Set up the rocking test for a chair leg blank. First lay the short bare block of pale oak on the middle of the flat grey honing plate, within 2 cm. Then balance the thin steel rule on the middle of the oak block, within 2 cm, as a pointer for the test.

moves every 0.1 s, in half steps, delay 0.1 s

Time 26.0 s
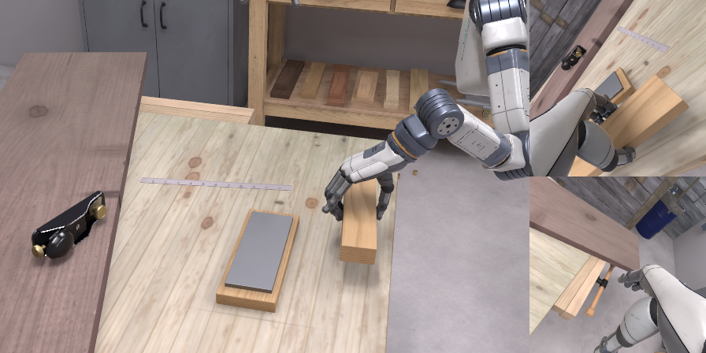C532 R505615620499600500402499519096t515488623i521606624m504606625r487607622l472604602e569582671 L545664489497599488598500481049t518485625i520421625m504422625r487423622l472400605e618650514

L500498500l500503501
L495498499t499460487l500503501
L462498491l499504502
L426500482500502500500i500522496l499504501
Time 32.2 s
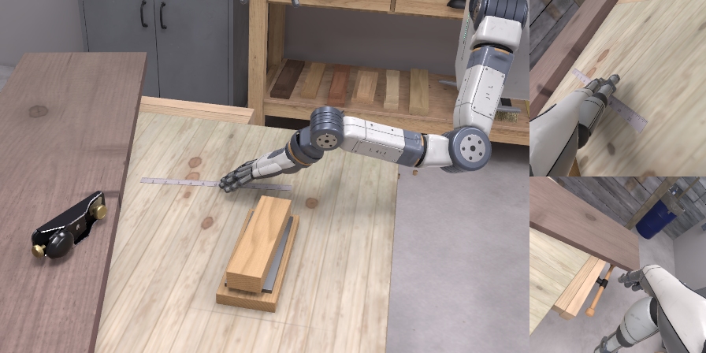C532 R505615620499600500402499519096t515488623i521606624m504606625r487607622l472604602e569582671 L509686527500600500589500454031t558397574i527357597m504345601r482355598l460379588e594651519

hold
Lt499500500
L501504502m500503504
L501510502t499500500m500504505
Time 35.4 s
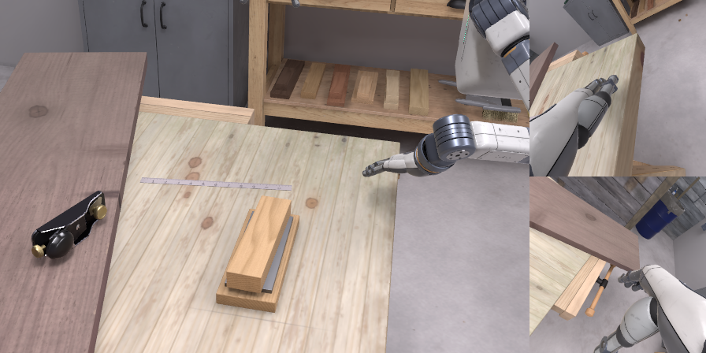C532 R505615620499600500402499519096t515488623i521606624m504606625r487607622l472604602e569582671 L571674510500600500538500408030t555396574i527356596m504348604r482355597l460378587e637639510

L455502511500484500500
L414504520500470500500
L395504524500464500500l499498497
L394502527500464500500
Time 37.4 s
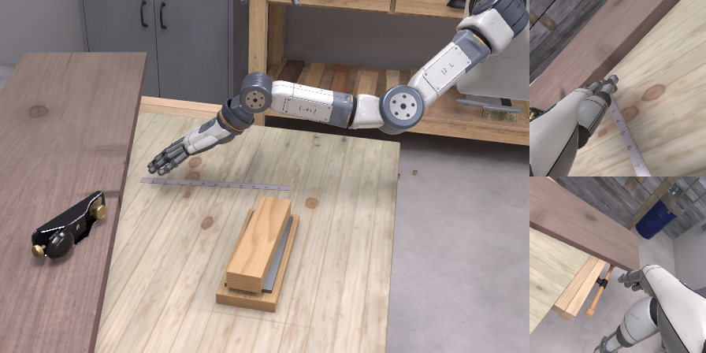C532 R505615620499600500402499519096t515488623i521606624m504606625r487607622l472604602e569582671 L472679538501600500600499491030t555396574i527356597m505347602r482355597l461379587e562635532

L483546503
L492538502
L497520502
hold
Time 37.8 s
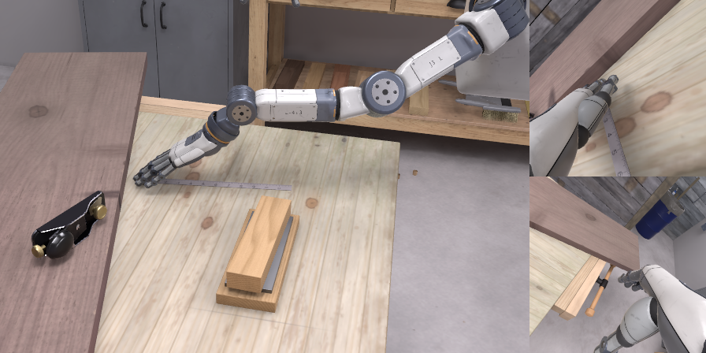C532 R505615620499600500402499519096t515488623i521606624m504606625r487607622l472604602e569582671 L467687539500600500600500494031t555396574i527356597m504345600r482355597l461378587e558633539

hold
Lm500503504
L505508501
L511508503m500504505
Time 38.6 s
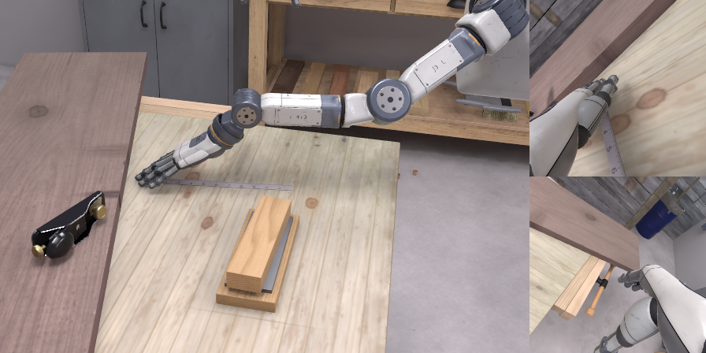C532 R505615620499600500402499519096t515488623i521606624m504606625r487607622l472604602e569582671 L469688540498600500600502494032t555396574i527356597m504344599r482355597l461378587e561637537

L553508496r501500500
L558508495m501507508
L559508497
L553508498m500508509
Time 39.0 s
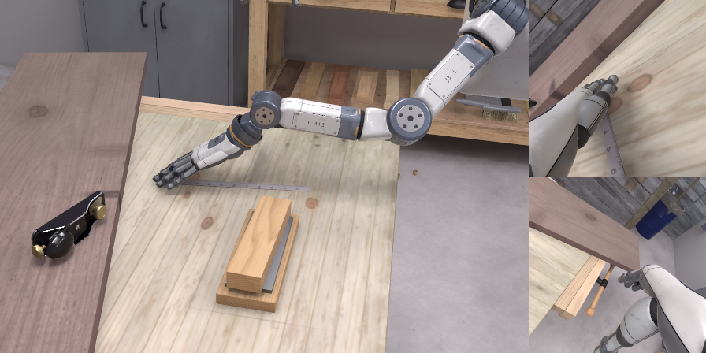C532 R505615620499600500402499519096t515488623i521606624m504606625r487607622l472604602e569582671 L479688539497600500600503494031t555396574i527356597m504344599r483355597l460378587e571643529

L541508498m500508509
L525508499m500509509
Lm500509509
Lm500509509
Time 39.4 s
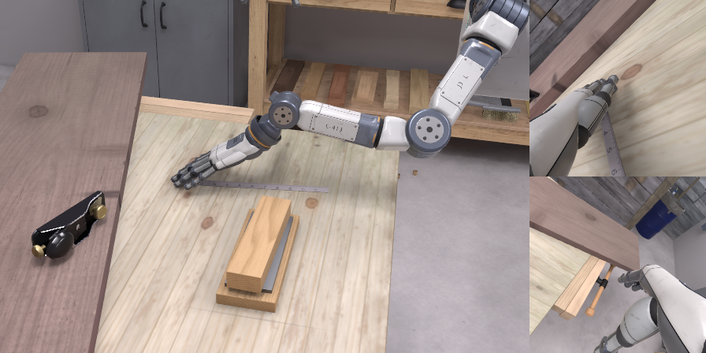C532 R505615620499600500402499519096t515488623i521606624m504606625r487607622l472604602e569582671 L486687539497600500600503494031t555396574i527356597m505345600r483355597l460378587e578645524

hold
hold
L522510498m500508509
L543510497
L565510496m500509509
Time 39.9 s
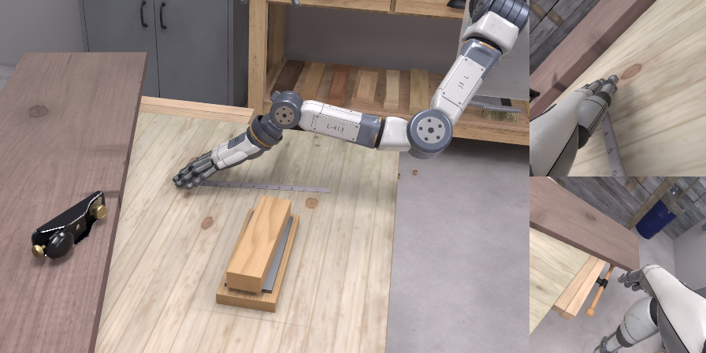C532 R505615620499600500402499519096t515488623i521606624m504606625r487607622l472604602e569582671 L487687539497600500600503494031t555396574i527356597m505346601r483355597l460378586e579646523

L580510493
L592512493m500509509
L596512493
L597510495e577494469
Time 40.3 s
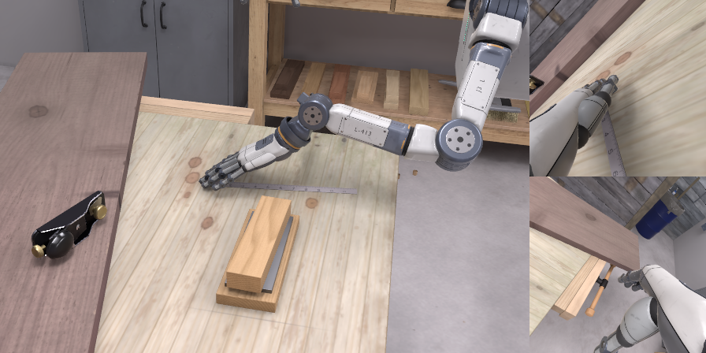C532 R505615620499600500402499519096t515488623i521606624m504606625r487607622l472604602e569582671 L502687538496600500600504494030t555396574i527356597m505347602r483355597l460378586e592647515

L597510495
L599510494
L596510493
L593510495
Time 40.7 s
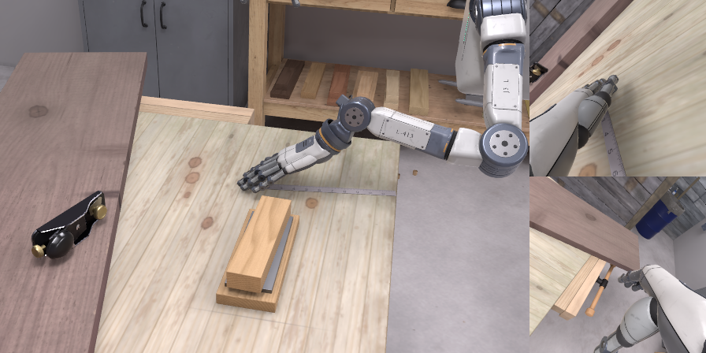C532 R505615620499600500402500519096t515488623i521606624m504606625r487607622l472604602e569582671 L521687536496600500600504494030t555396574i527356597m505347602r483355597l460377586e610645509

L587510494
L572510496
L555508497
L532496499
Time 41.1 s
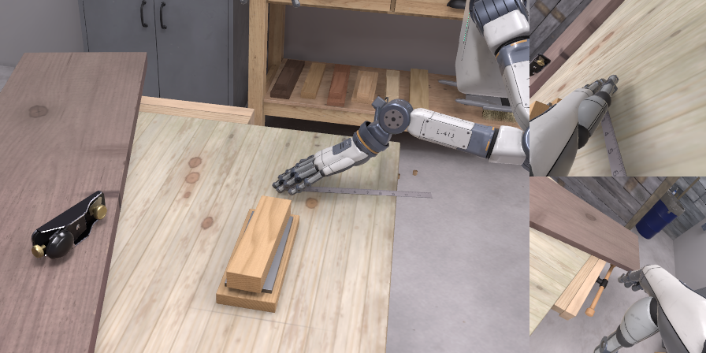C532 R505615620499600500402500519096t515488623i521606624m504606625r487607622l472604602e569582671 L538687535496600500600504494030t555396574i527356597m504347602r483355597l460377586e627642509

L515484498m499508509
L506470499
L503456501m499504505
L500442500m500498497
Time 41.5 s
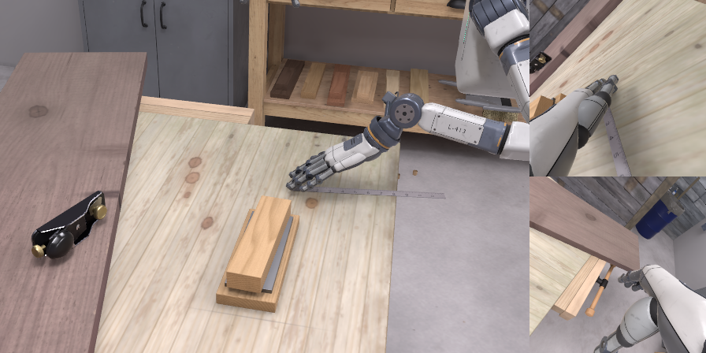C532 R505615620499600500402499519096t515488623i521606624m504606625r487607622l472604602e569582671 L542684535499600500600501494027t555396574i527356597m504353609r483355597l460377586e630640508

L500438500m501494493l500499498
L500460500m501494492
hold
L500500500
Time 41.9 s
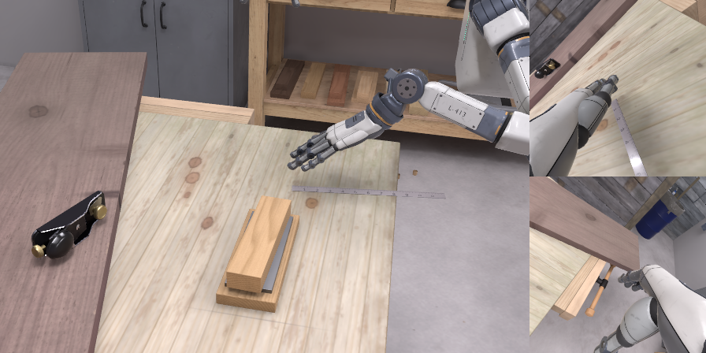C532 R505615620499600500402499519096t515488623i521606624m504606625r487607622l472604602e569582671 L542672535499600500600501494028t555396574i527356597m504352608r483355597l461378586e627637505

Lm500496495
Li500501500l499499499
Lt511507505i500505506m500499499r500502502
Lt523532521i499516515m501508506r501525518l501509507
Lt514562539i498525521m501527516r503570520l507543518
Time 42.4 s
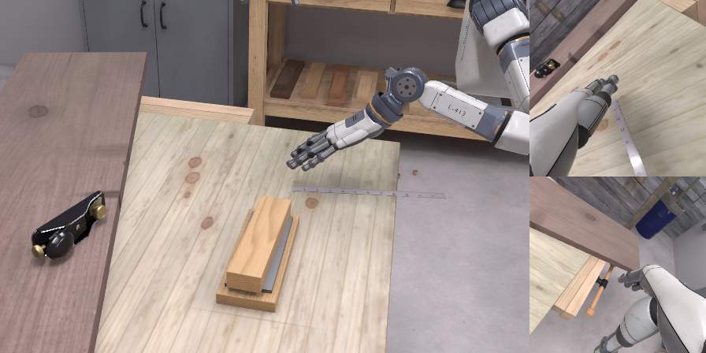C532 R505615620499600500402499519096t515488623i521606624m504606625r487607622l472604602e569582671 L542672535500600500600500494029t558398575i527358598m504350606r483355598l460378586e627637505

Lt480585545i497531520m502535516r506596485l515575499
Lt441586530m501532510r506575452l516569467
Lt450556512i499513506m501518503r504533452l506538458
Lt467529499m500508501l506509475
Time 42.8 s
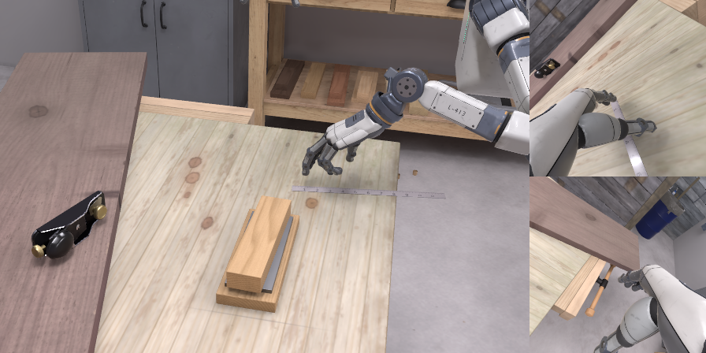C532 R505615620499600500402499519096t515488623i521606624m504606625r487607622l472604602e569582671 L542672535500600500600500494081t550483624i524390622m506386625r489455591l472453589e627637505

Lt487510497r500500492l504500493
Lr500500497l501500496
hold
L503498498501498497500t499490501i500508501m500506500
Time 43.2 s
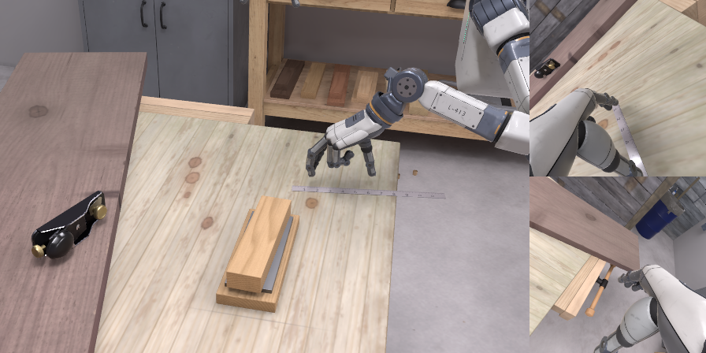C532 R505615620499600500402499519096t515488623i521606624m504606625r487607622l472604602e569582671 L542672535500600500600500494096t516511623i524394624m506393626r490460566l478462562e627637505

L517490482508492493500t500483501i500515501m500512499
L537480464515484486500t500485501i500514501m500511500
L555474448523476479500t500487500i500511500m500512500
L567470436528470473500t500486500i500511500m500512500
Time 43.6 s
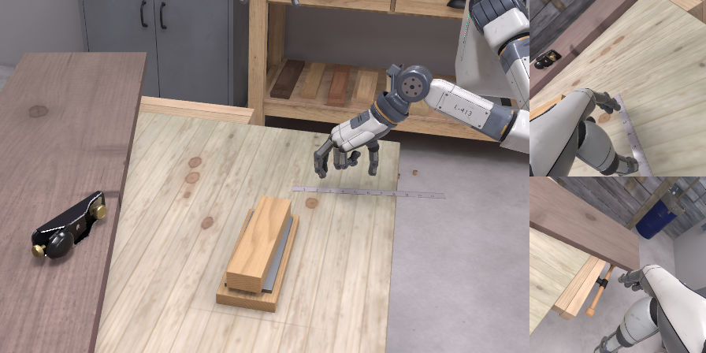C532 R505615620499600500402499519096t515488623i521606624m504606625r487607622l472604602e569582671 L546670532505600506600495501076t515497624i524408626m506404625r490460566l478461560e631636506

L573472432532466469500t500486500i500511500m500512500
L574476434533464466500t500489500i500511500m500512500
L572480438537460464500t500497500i500506500m500512500
L571486443540458462500t500498500i500506500m500505500
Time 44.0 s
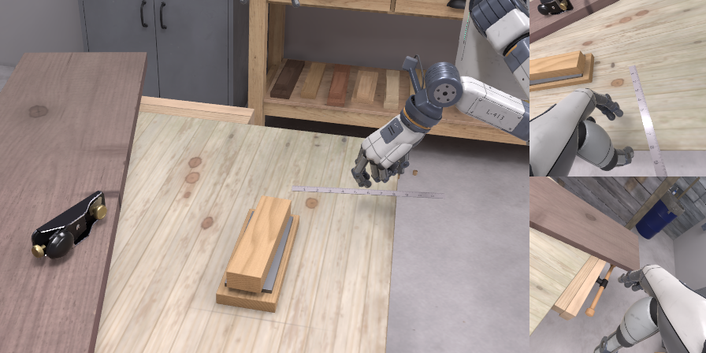C532 R505615620499600500402500519096t515488623i521606624m504606625r487607622l472604602e569582671 L562664519521593532594472521047t515482624i524421626m506418625r490460566l478461560e639635508

L566496451540458462500t500498500m500505500
L558504460538458463500t500492499i500505499m500504499r500500499
L552514471540458462500t500498500i500501500m500503500r499500500
L548522478542458461500t500490498i500506499m500505499r500500499l501499499
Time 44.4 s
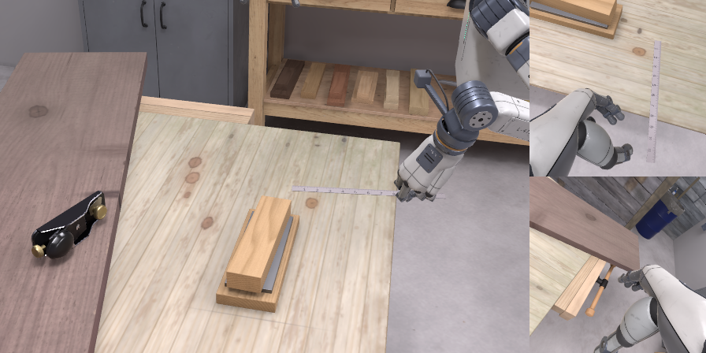C532 R505615620499600500402499519096t515488623i521606624m504606625r487607622l472604602e569582671 L577662509527571565573441534036t515478624i524428625m506427625r490460566l478461560e642633509

L539532488540458462500t500503500i500499500m500500501r500500501l501500500
L531538497538458463500m500499500
L526546508538458463500
L520554518538460463500m500499500
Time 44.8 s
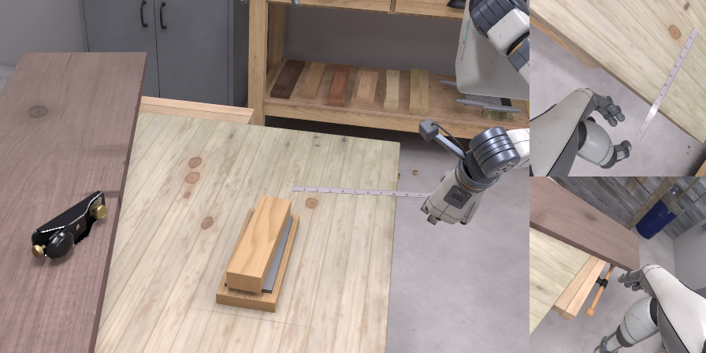C532 R505615620499600500402499519096t515488623i521606624m504606625r487607622l472604602e569582671 L585667508518540590541414530033t515476624i524429625m506429625r490460566l479461559e643633509

L512562528539460465500e501518513
L505564535538460466500e503510510
L502556534529466471500e503510510
L500544528520476479500
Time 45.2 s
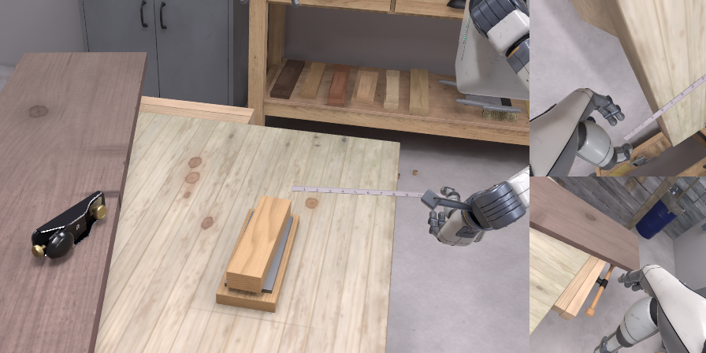C532 R505615620499600500402499519096t515488623i521606624m504606625r487607622l472604602e569582671 L587678514495509599510401509036t515479624i524428625m506428625r490460566l479461560e643636512

L498524515510488489500
hold
hold
hold
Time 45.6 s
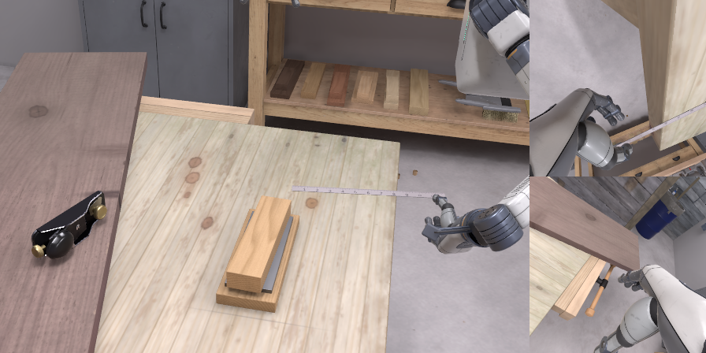C532 R505615620499600500402499519096t515488623i521606624m504606625r487607622l472604602e569582671 L587684517484500599499400500036t515479624i524428625m506428625r490460566l479461560e643639513

L500496528t500496500i500504500m500505500
L501492556
L500494558t500496500i500504500m500505500
L496498544t500497500i500503500
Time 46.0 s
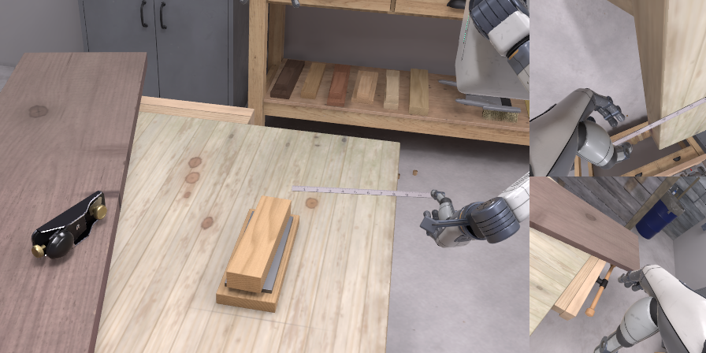C532 R505615620499600500402499519096t515488623i521606624m504606625r487607622l472604602e569582671 L587683523484500599499400500030t515476624i524431625m506431625r490460566l479461560e646639516

L496500524t500492499i500504500m500504499r500500499l500500499
Lt500498500i500501500m500501500l500499500
Lt500492498i500504499m500504498l500499499
L500500500t499503501i500499500m500498500l500500501
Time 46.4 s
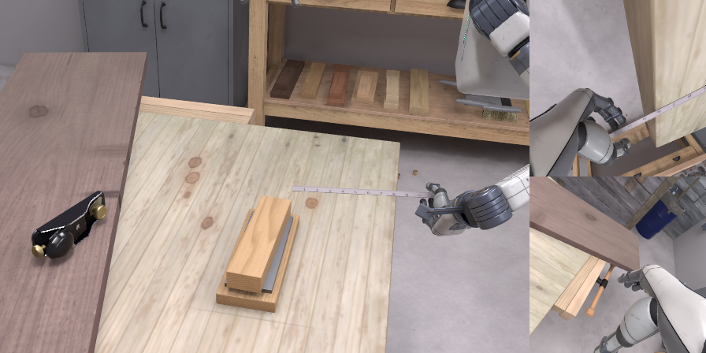C532 R505615620499600500402499519096t515488623i521606624m504606625r487607622l472604602e569582671 L586683529484500599499400500021t516470624i524434625m506435625r490460566l479461559e649640519

Lt499499501i500503501m500504501r500500501
Lt500500501m500502501
Lt500496500i500505500m500504500
Lt500496500i500507499m500505500
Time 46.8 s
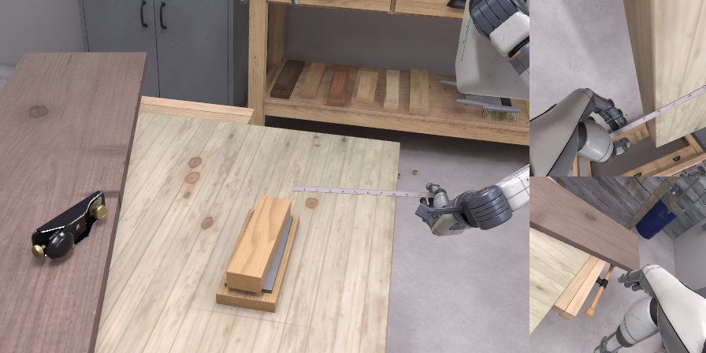C532 R505615620499600500402499519096t515488623i521606624m504606625r487607622l472604602e569582671 L586683529484500599499400500017t515469624i524437626m506438625r490460566l479461560e649640519

Lt500496500i500506499
Lt500496500i500505500m500505500
Lt500496500i500504500m500505500
Lt500496500i500504500m500505500
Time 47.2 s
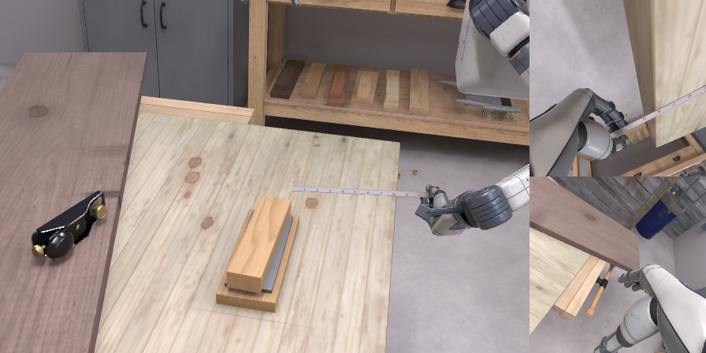C532 R505615620499600500402499519096t515488623i521606624m504606625r487607622l472604602e569582671 L586683529484500599499400500006t515464624i524444625m506443625r490460567l479461560e649640519

Lt500496500i500505500m500505500
Lt500496500
Lt500499500i500501500m500501500
Lt501485494i498506497m499507496r500500498l500500498
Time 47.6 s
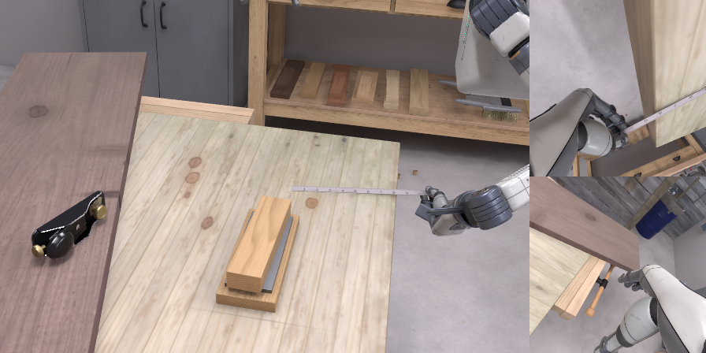C532 R505615620499600500402499519096t515488623i521606624m504606625r487607622l472604602e569582671 L586683529484500599499400500000t515461625i524448626m506448626r490460567l479461560e649640519

Lt504471485i496513493m499514491r500500497l501500497
Lt505463478i495518490m498519488r500500497
L500498500t506465479r500500497l501499497
L500480500t506466481i496518491r500500497
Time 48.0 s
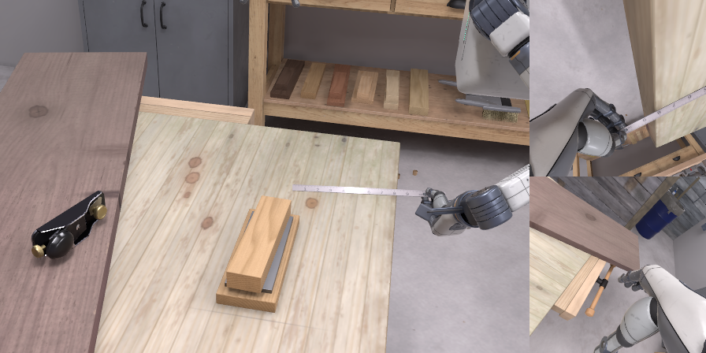C532 R505615620499600500402499519096t515488623i521606624m504606625r487607622l472604602e569582671 L586683529484500599500400500000t515458623i523448625m505449625r490460564l479461557e649640519

L500456500r500500497l501500498
L500432500r500500497l500500498
L501412502
L500400500i495520490m498516490r500499497l500500498
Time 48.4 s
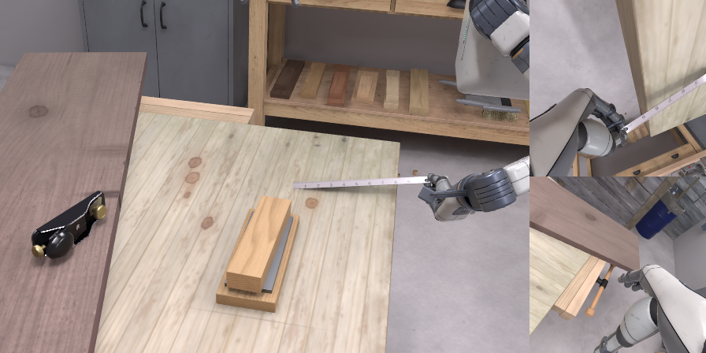C532 R505615620499600500402499519096t515488623i521606624m504606625r487607622l472604602e569582671 L586672529484501599499400500000t516458623i523447625m506450624r490460560l479460554e651637518

L500404500
L500438500t503466480l500499498
L500476500
Lr499499499
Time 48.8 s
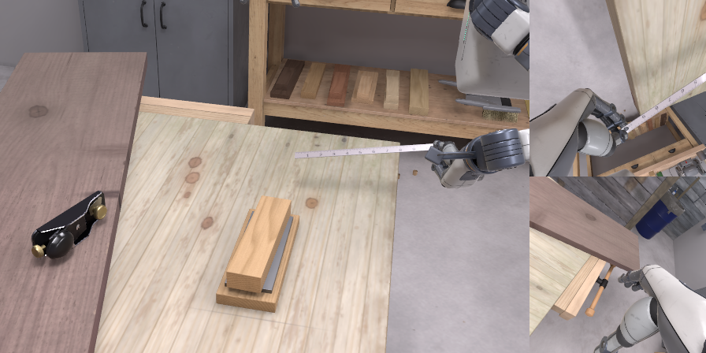C532 R505615620499600500402499519096t515488623i521606624m504606625r487607622l472604602e569582671 L586656529484501599499400501000t516458623i524447625m506450625r490459558l479460552e653632516

hold
L496500498501500502500r500499499l500499499
L478496483501492506500
L455492469500484512500
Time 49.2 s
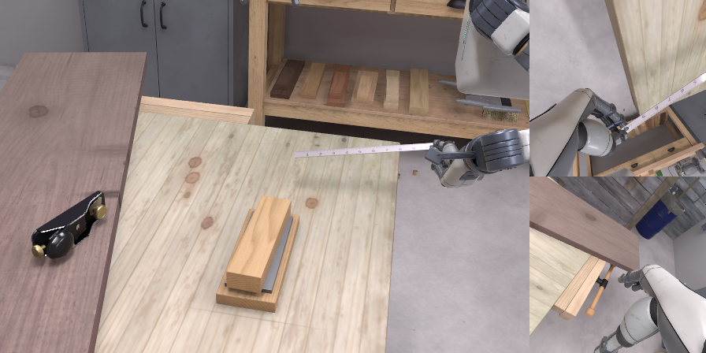C532 R505615620499600500402499519096t515488623i521606624m504606625r487607622l472604602e569582671 L585655529483500599500400500000t516458623i524447625m506450625r490458557l478459551e653632516

L436492457499480514500r500499499
L425494450500476512500
L421498447500474507500
L421502447500474504500
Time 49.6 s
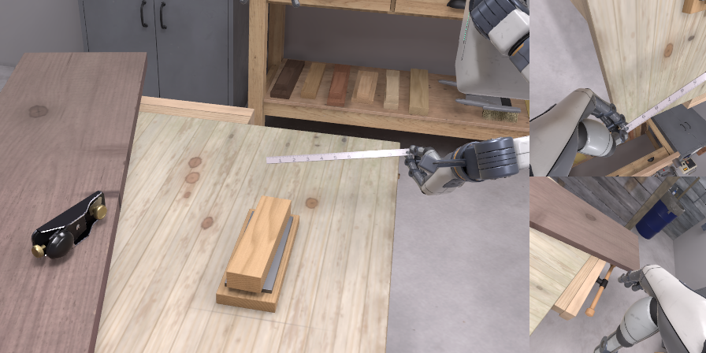C532 R505615620499600500402499519096t515488623i521606624m504606625r487607622l472604602e569582671 L571654519468498595509400501000t516458623i524447625m506450625r490458556l478458551e646634512

L421506447499474503500
L421508447498472501500
L421506447498472501500t502467481i494521489m498515490
L422506449500472500500
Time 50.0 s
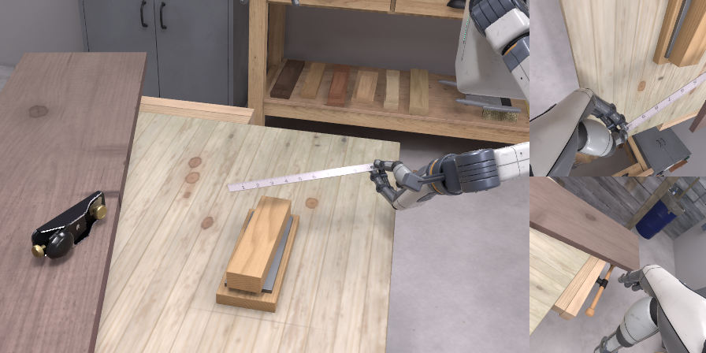C532 R505615620499600500402499519096t515488623i521606624m504606625r487607622l472604602e569582671 L553655507450497587510401503000t516458623i524447625m506450625r490458556l478458551e636635507

L424508448500474500500
L422508449500474500500
L430506454499476498500
L440504459499478498500
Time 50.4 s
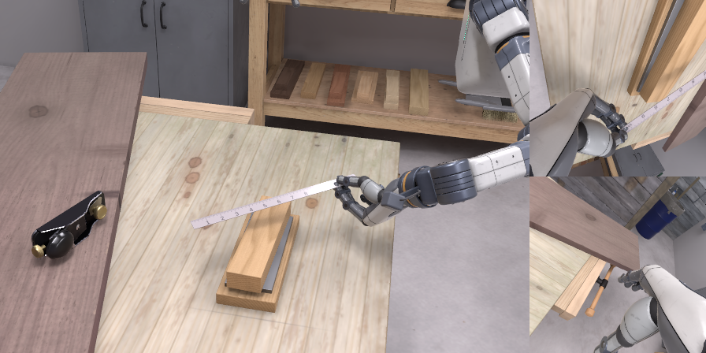C532 R505615620499600500402499519096t515488623i521606624m504606625r487607622l472604602e569582671 L536656495435497576509401504000t516458623i523447625m507450624r490458556l478458551e625634503

L467502476
hold
L500500500498498501500
hold
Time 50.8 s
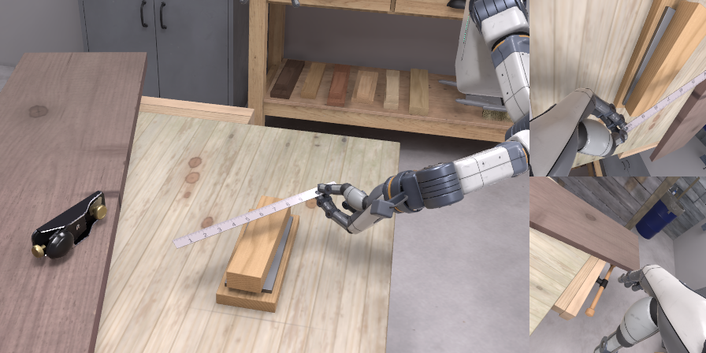C532 R505615620499600500402499519096t515488623i521606624m504606625r487607622l472604602e569582671 L529657490430498571509400505000t516458623i523447625m507450624r490458556l478458551e619633501

hold
L502520499499500503500
L502540496
L502542496499500503500
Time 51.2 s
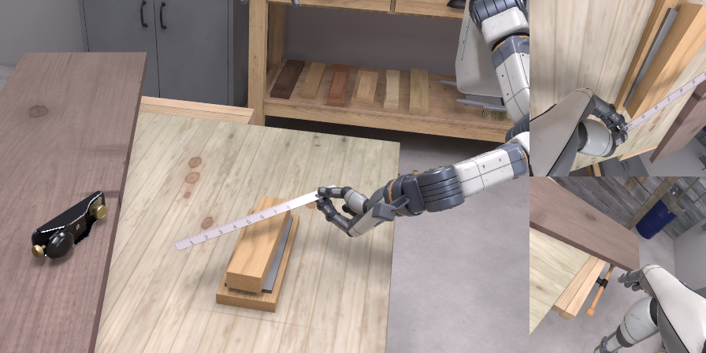C532 R505615620499600500402499519096t515488623i521606624m504606625r487607622l472604602e569582671 L530660490429497571510401506000t516458623i523447625m507450624r490458556l478458551e619634502

L501532497
L502526499
L500522500t501467481m498514491
L500512500
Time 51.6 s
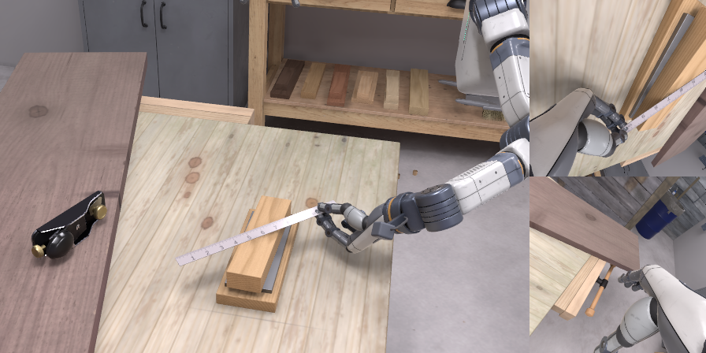C532 R505615620499600500402499519096t515488623i521606624m504606625r487607622l472604602e569582671 L530667490429497571510401506000t516458623i523447625m507450625r490458556l478458551e618636503

hold
L500500500
hold
Lt501475487i496516492m499512493
Lt500491497i499506498m500504498
Lt500501500i500499500m501499500
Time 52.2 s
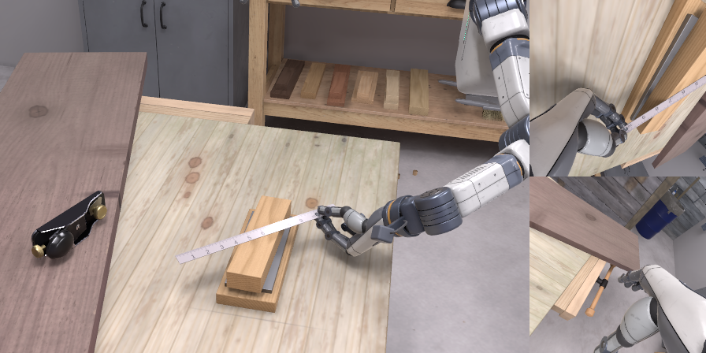C532 R505615620499600500402499519096t515488623i521606624m504606625r487607622l472604602e569582671 L530668490429497571510401506000t515458623i523447625m505450625r490458556l478458551e617637504

Lt501503500i500497500m502497500
Lt500504500i500495500m501495500
Lt500516500i501484499m500483499r500500503l500501504
Li500486500m501483500r500501503l500501503
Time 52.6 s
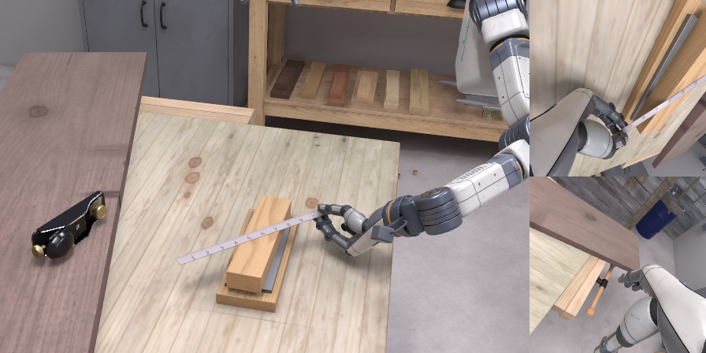C532 R505615620499600500402499519096t515488623i521606624m504606625r487607622l472604602e569582671 L530668490429497571510401506002t516462624i523444625m506446625r490458556l478458551e617637504

Lt500510500m500489500r500502507l501502506
Lr500501504l500501503
Ll500500503
L502500499t499500501r500500502l500500502
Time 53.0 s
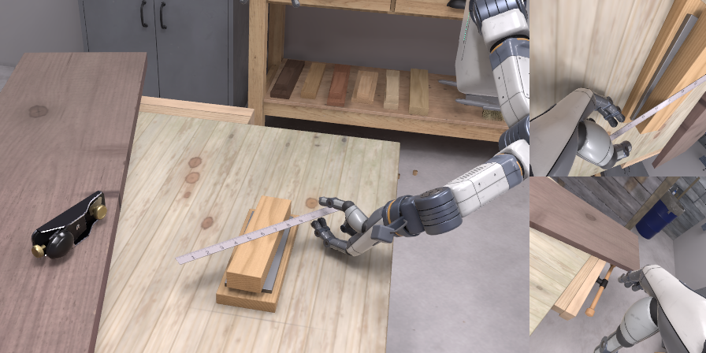C532 R505615620499600500402499519096t515488623i521606624m504606625r487607622l472604602e569582671 L530668490429497571510401506030t516475624i523430625m506431625r490459562l478460556e617637504

L513500487
L527500475r500500502
L537496464r500500502l501500501
L545492463
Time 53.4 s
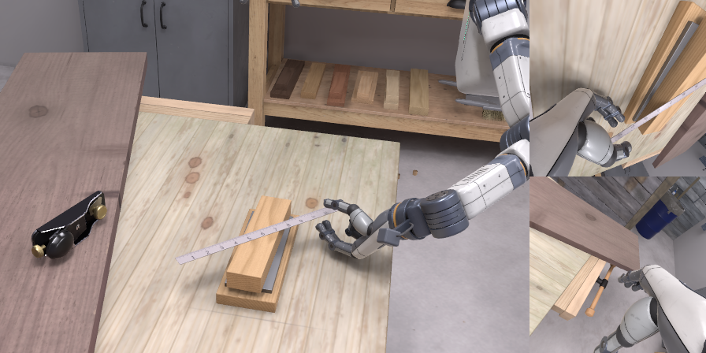C532 R505615620499600500402499519096t515488623i521606624m504606625r487607622l472604602e569582671 L533668487429497571510401506030t515475625i523430625m506431625r490459564l478460558e618636503

L555474476e535482493
L564458489
L566448497
L559448501
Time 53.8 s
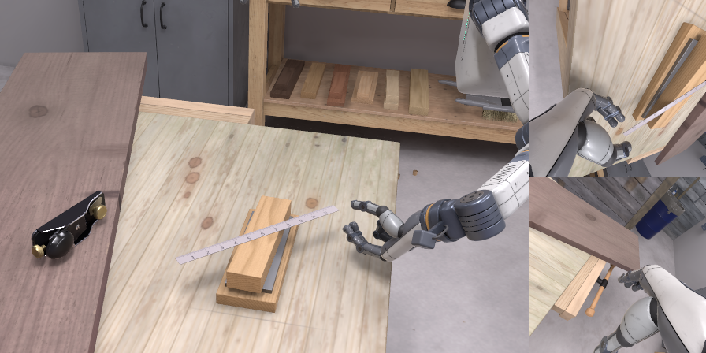C532 R505615620499600500402500519096t515488623i521606624m504606625r487607622l472604602e569582671 L544662482429497570510401506030t515475625i523430625m506431625r490459565l479460559e625633502

L537468503
L513488502
hold
L500500500
